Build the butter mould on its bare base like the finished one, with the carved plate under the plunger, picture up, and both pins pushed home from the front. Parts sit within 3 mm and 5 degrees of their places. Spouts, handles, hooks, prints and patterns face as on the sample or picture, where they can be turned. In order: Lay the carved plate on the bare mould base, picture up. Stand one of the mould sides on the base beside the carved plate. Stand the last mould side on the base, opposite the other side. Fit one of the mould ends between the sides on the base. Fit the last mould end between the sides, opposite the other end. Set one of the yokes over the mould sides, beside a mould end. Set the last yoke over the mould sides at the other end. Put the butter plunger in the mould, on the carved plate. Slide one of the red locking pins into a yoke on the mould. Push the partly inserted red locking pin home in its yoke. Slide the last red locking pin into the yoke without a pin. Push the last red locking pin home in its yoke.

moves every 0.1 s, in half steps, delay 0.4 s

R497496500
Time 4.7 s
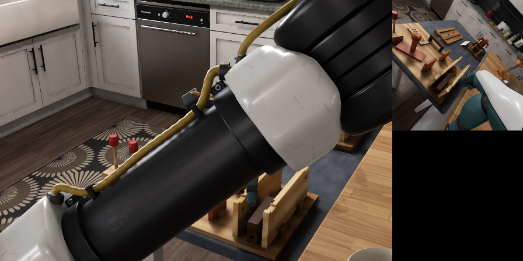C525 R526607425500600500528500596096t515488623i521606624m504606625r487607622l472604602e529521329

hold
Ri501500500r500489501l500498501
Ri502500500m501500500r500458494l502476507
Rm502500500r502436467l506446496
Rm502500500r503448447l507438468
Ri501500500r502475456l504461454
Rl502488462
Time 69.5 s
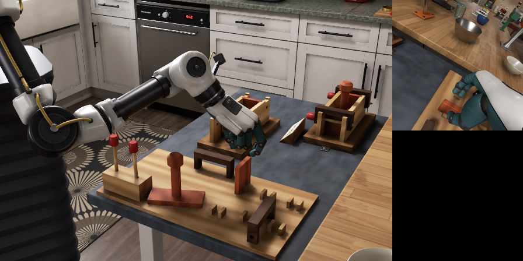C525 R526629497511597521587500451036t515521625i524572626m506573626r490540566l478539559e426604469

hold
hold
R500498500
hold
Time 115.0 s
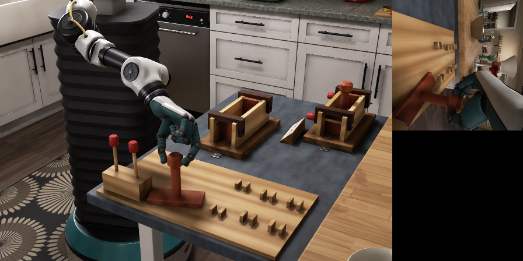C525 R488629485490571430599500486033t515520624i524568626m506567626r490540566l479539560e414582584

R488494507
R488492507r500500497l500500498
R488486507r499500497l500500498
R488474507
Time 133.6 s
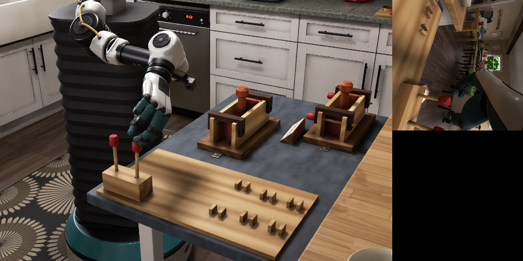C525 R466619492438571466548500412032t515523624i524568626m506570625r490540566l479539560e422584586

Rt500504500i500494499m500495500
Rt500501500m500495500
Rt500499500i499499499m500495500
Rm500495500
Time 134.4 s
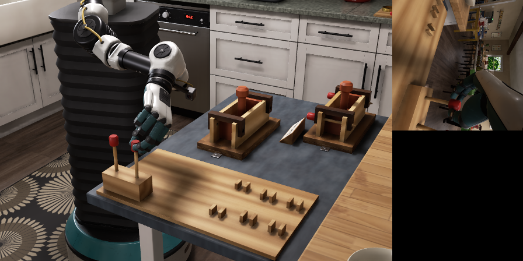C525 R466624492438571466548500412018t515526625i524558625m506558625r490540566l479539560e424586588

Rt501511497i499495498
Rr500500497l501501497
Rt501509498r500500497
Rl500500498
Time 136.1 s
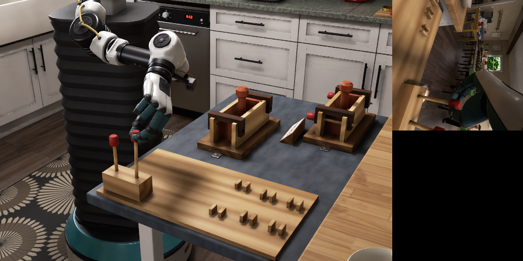C525 R466616492438571466548500412015t515528624i524558625m507558625r490542557l478541551e421584585

R499518568501522476500
R503524596500530465500
R504522610499534458500t501512497i499494498r500501500
R504522613498536452500t502513496m499494497
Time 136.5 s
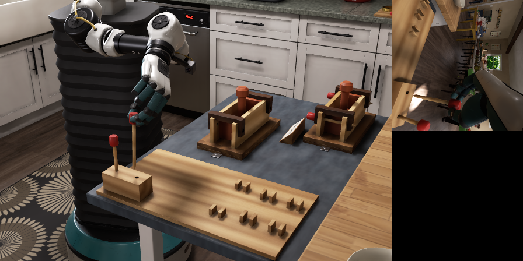C525 R466607493438571467547499412015t515528624i524558625m507558625r490542556l478541551e419580583

R502518609497536451500t502514496i499493498m499493497
R501516602495534449500
R501516599494532448500
R499518598494530445500
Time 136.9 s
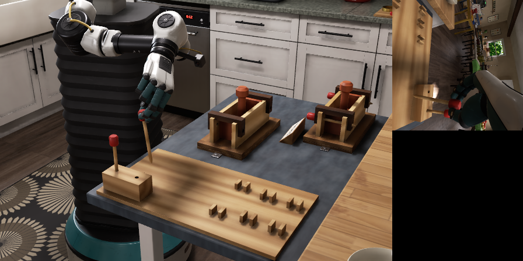C525 R470612510449583477531492405015t515528624i524558625m507558625r490542556l478541551e412583584

R499520598494530442500
R498524596495530441500
R498530593497528439500
R494536588498526441500
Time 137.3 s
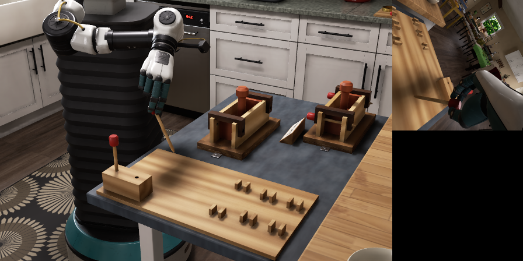C525 R473617530474595483505483402014t515529624i524558625m506558625r490543556l478541551e401583585

R493542587501526441500t501511497i498494498m500495498
R492548585504524440500t501509498i498495498m500496498
R490554581505524439500
R486556574505524442500
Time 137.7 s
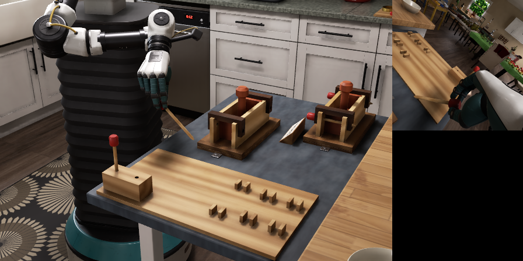C525 R477623549509598481480483404014t515529624i524558625m506558625r490543556l478541551e392588591

R482556566507522446500t501510497i499494498
R482548554506518456500
R486536539505514466500
R496520519502508480500
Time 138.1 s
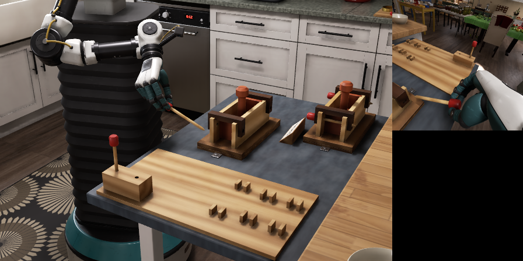C525 R477631566543587478460497409015t515528624i523558625m506558625r490543556l478541551e384601610

R503510503503504491500
hold
hold
hold
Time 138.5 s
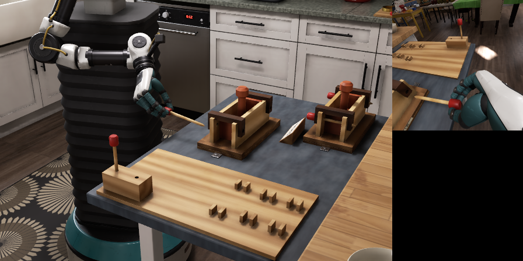C525 R476640576565572474450514415015t515528624i523558625m506557625r490543556l478541551e376607629

Rt500510498
hold
hold
hold
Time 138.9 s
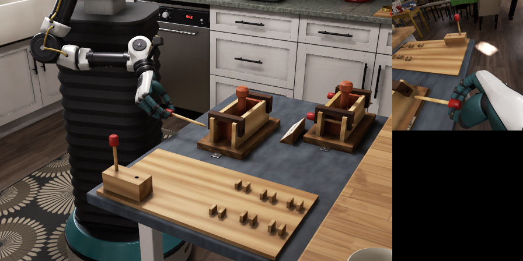C525 R477641576567569474449518416015t515528624i523558625m506558625r490543556l478541551e376607630

hold
hold
R497502500497500497500
R500502497496500493500
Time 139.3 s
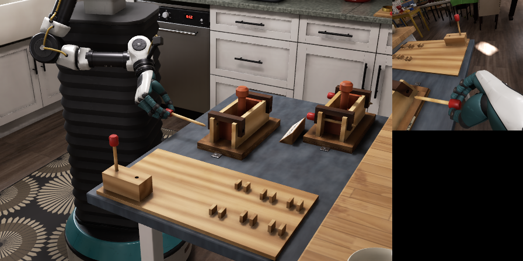C525 R477641577567569474449517416015t515528624i523558625m506558625r490543556l478541551e376607630

R500502494495502490500
R500500494494502489500
R501502496493502490500
R501502496493502490500
R504500496494502492500
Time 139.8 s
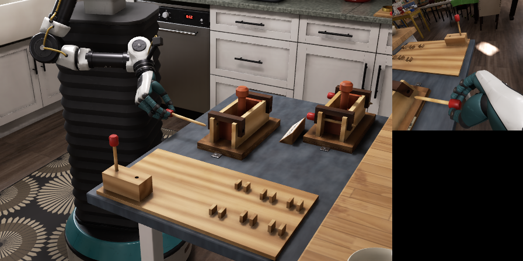C525 R477641576568568473449517416015t515528624i523558625m506558625r490543556l478541551e376607630

R504500496
R505500494
R505500494
R506500497
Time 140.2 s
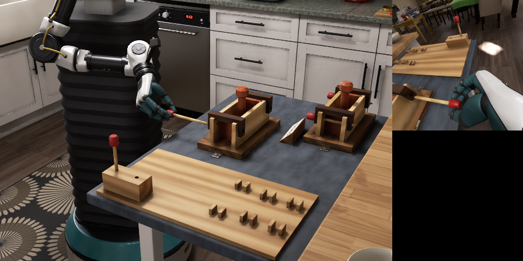C525 R478641575572562469449517416015t515528624i523558625m506558625r490543556l478541551e376607631

R506500497
R506500497
R507498496
R506498497
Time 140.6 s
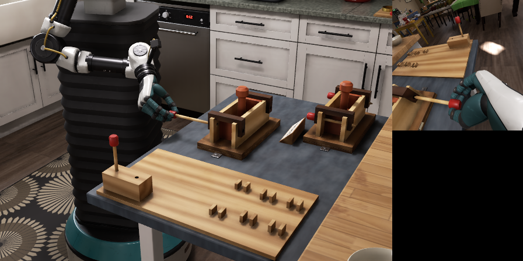C525 R480641573573560468449517416015t515528624i523558625m506558625r490543556l478541551e377608630

R501500499
hold
hold
hold
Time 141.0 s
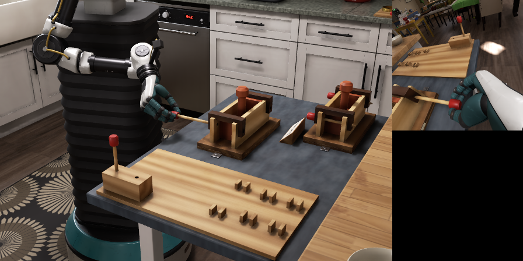C525 R482641572573560468449517416015t514528624i523558625m506558625r490543556l478541551e379609630

R499500501
R501500499
R510500493
R519498488
R528498482
R532498481
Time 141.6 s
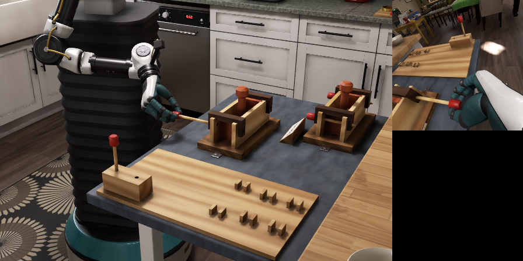C525 R482641572573560468449517416015t514528624i523558625m506558625r490543556l478541551e379609629

R533500479
R533500479t503511498m500496499
R533500479
R535498478500500500500
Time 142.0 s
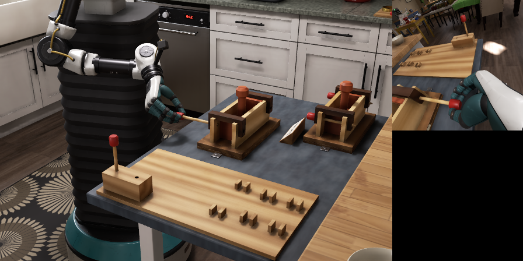C525 R486641570573560468449517416015t514528624i523558625m506558625r490543556l478541551e383610628

R533498479
R533498479
R531500482
R525498485500500500500
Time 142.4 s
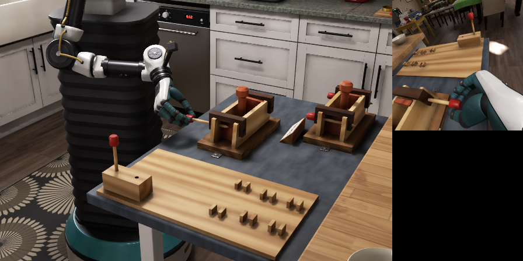C525 R493641566573560468449517416015t514528624i523558625m506558625r490543556l478541551e391612626

R515500490
R507500496
R501500499
hold
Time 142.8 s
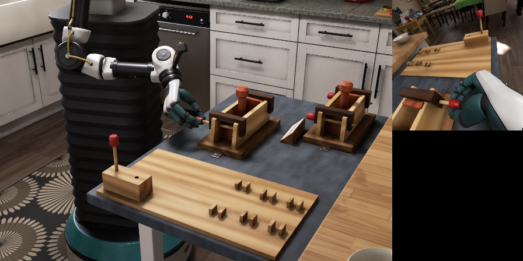C525 R500641561573560469449517416015t515528624i523558625m506558625r490543556l478541551e399613624

hold
hold
R496500502t501505499i500497499m500498499
R494500503t500501500i500499500m500499500
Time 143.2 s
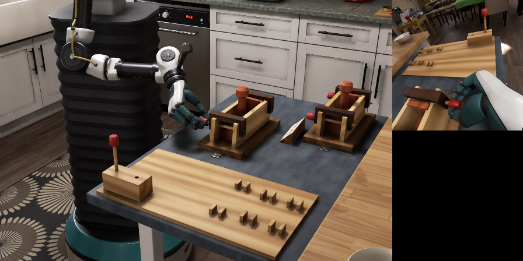C525 R503641560573560469450518415015t515528625i523558625m506558625r490543556l478541551e401613624

Rt500498500i500502500m500502500
R492500503t500496500i500504500m500504500
R483500509t500493500i500510500m500511500r500499502l500499501
R475500515t500495500m500510500r500500504l500498505
R467498521t500500499r500499504l500499504
R464500524t500503500m500502500l500499503
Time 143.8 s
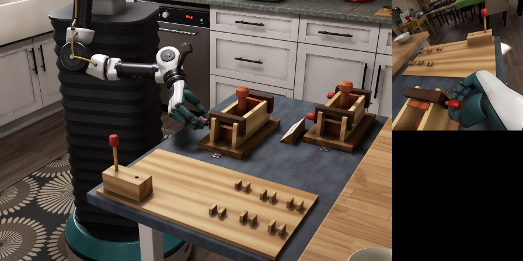C525 R503641560573560469449518416017t515527625i524559625m506558626r490543556l478541551e401613624

R477500525t500503500r500497504l500500502
R492502526r500498504
R508504527r500499505l501500502
R515504525r500500502
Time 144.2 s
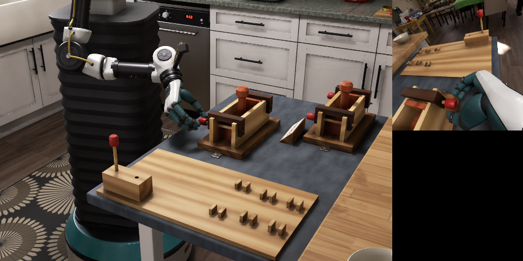C525 R499641562573561469449518416032t515522625i524568625m506569625r490542560l478540554e397613625

R518502516r500500502l500500502
R514500505l500500502
R511500497
R510500495
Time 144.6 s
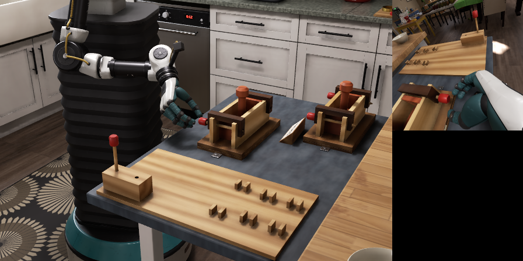C525 R497641567573560469449517416030t515524625i524569625m506569626r490540564l478540557e395614629

R507498496
R504500498
R500500500
hold
